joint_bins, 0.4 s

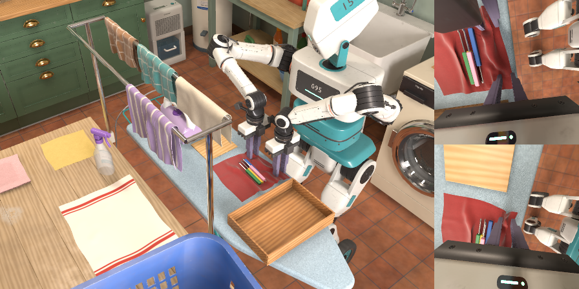R joints 111 27 -109 113 -76 75 173, 385 -85 895, 0 0 -100, -100 4 0, 23. L joints 130 12 -129 111 -56 55 158, 378 55 895, -1 0 -100, -100 10 1, 25. Torso joints 307. Base. Camera 1356 843 2102, -49 -58 -66, -76 65 -1

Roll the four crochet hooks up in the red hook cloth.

126 127 126 128 125 126 128 46 127 125 126 128 126 126 130 48 128 128 128 128
